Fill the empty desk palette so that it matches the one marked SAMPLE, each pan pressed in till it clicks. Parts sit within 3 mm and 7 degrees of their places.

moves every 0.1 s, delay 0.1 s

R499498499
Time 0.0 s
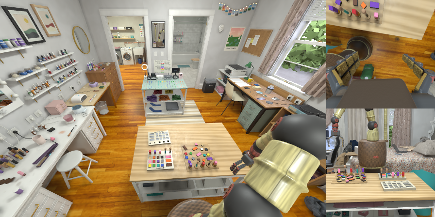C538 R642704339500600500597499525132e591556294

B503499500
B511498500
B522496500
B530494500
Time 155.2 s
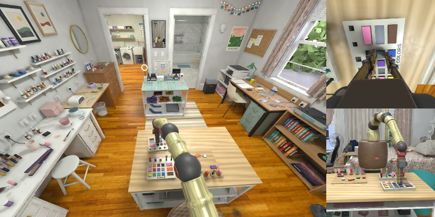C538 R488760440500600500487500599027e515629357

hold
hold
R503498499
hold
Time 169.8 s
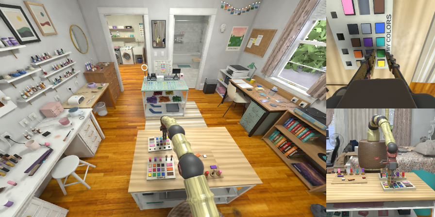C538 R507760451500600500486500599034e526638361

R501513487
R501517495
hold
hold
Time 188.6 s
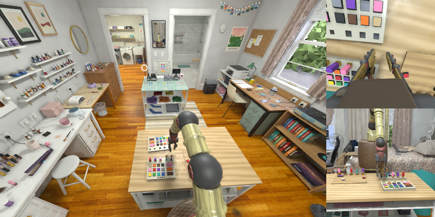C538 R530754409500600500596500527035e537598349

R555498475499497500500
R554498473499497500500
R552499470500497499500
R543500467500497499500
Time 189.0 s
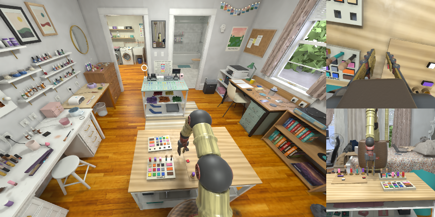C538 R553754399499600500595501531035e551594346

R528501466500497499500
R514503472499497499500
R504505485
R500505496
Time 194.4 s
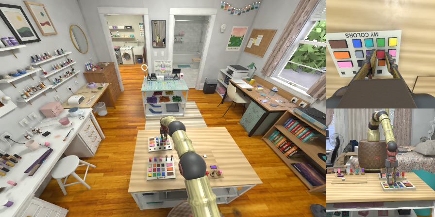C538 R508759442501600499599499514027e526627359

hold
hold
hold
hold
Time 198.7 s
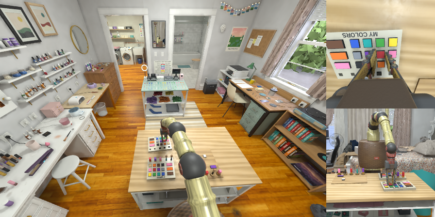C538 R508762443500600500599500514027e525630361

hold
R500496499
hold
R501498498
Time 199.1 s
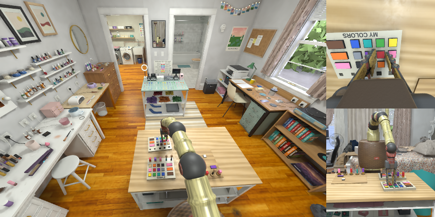C538 R508762443500600500599500514034e526629360

R501495498
R499493498
R491494498
R483498497
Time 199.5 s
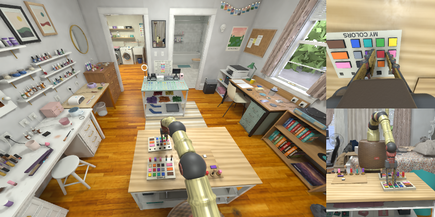C538 R508761442500600500599500514034e526628360

R486509497
R494517498
R500515498
hold
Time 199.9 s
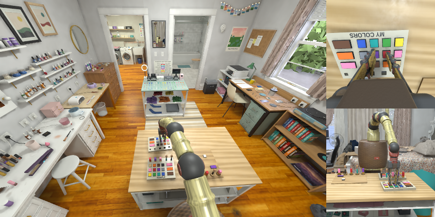C538 R503761443500600500599500514034e523630361

hold
R501499498
R501483498
R502461498500501500500
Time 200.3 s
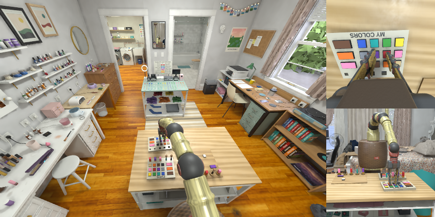C537 R502761444500600500599500514034e522631362

R505442496
R513439489
R522448481
R532464475
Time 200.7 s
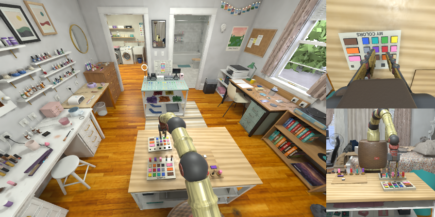C538 R504747441500600500599500513034e525613355

R540478471
R546491466499501500500
R546495465
R546497464
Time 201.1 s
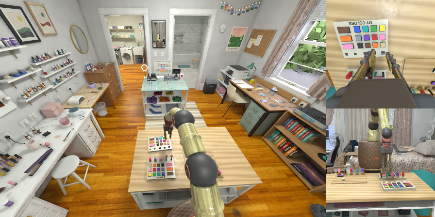C538 R519734430500600501599500513034e532597350

R546497464
R546498463
R545498464499501499500
R545498464
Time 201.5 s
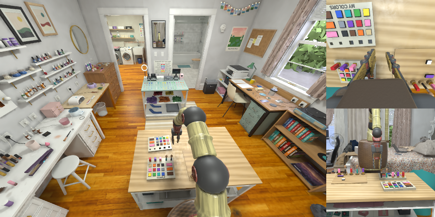C538 R537734415499600501599500512034e542587344

R545498465
R545499464
R545498464499501500500
R545498464
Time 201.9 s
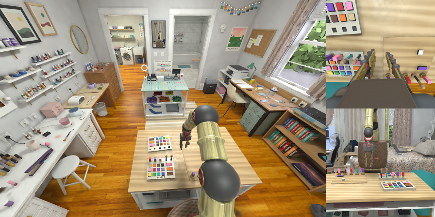C538 R555734402500600501599500511034e552581338

R545498465
R544499464
R544499464
R544498464
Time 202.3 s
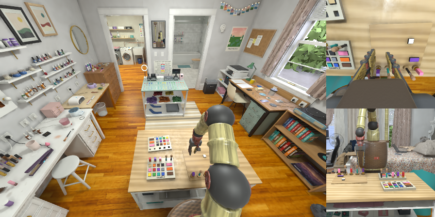C538 R574734388499600500599501510034e563577332

R544498465500501499500
R544498464
R544498464
R544498464
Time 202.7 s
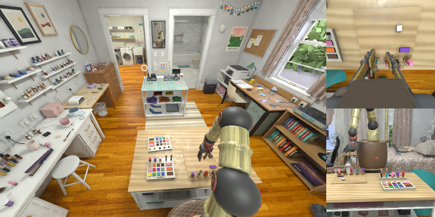C538 R590734375499600501600501510034e574574325

R543499465
R538501469499501499500
R531503475
R518504485
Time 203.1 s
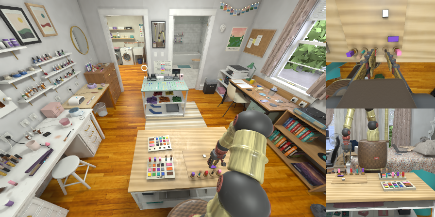C538 R607734362499600501600501509034e585573318

R507505493
R500503498
hold
hold
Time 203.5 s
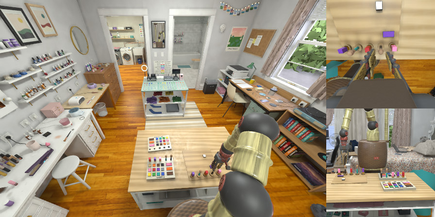C538 R614737356500600500600500509034e588574317

R500498499
R500499499
R500503498
R500508497
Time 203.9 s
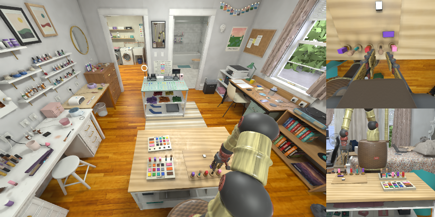C538 R614737357500600500600500509034e588575317

R500514498
R500518499
R499518498
R499514498
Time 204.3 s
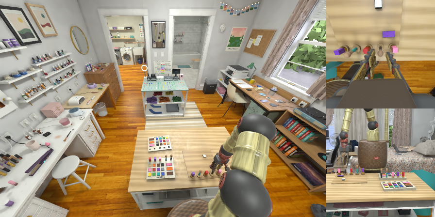C538 R615742356500600500600500509034e590579320

R500507499
hold
hold
hold
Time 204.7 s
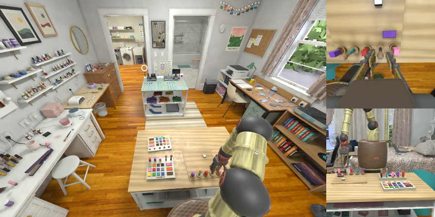C538 R614747356500600500600500509034e591582321

R499498499
hold
R498498499
hold
hold
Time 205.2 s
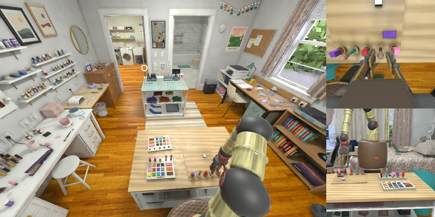C538 R614747356500600500600500509034e591582322

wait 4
R499499499500500500477
hold
R499498499
hold
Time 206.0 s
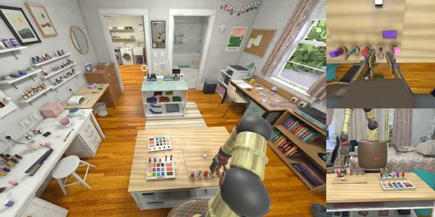C538 R614747356500600500600500509034e591582322

hold
hold
hold
hold
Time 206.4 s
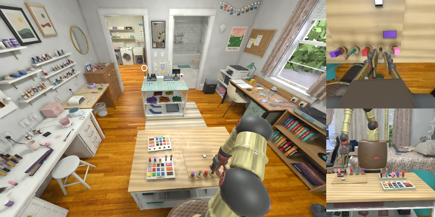C538 R614747356500600500600500509020e591582322

hold
hold
R499494499
R499485499
R499475500
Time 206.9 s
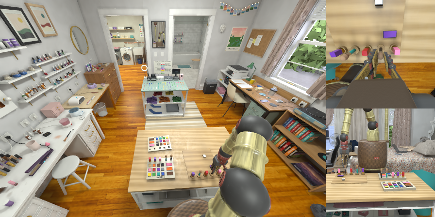C538 R614746356500600499600500509019e591582321

R499469500
R493470509
R482475524
R469484533500499500500
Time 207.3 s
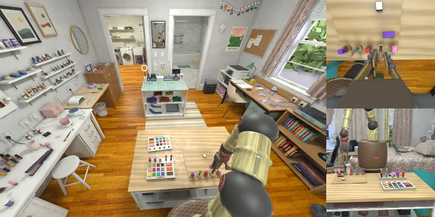C538 R613736358500600500600500509019e587574318

R457492532
R449498525
R445498520
R445498518
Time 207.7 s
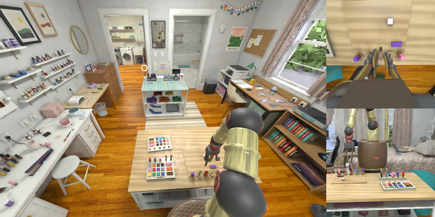C538 R598732370501600499600499510019e576572322

R445498518
R445499519500499501500
R445499520
R445499520
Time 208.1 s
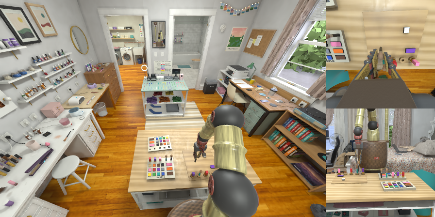C538 R578732377501600500600499510019e563572327

R445499519
R445499519
R445499519
R445499519501499501500
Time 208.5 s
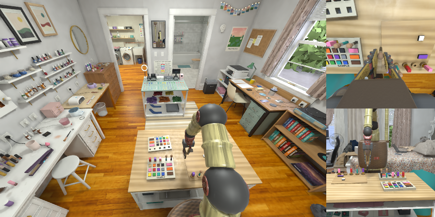C538 R554732386501600499599499511019e551574331

R445499519
R445498519
R446498520
R446499520
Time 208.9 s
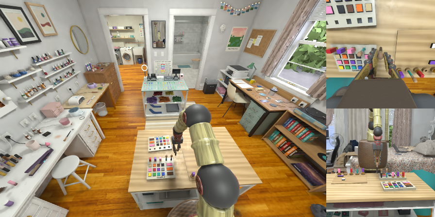C538 R531732394501600500599499512019e538577334

R446500519
R446499520
R447498520501499501500
R447498520
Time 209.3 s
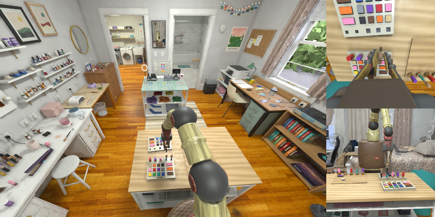C538 R512732402501600500599499511019e526583337

R447499520
R447499520
R447499520
R451500518
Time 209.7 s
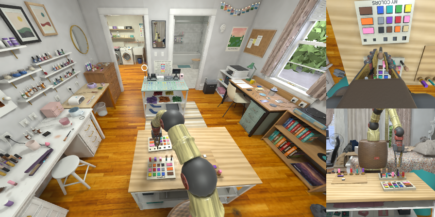C538 R487732411501600500599499512019e515590340

R458502515500499501500
R471504510
R487505505
R498505500501500501500
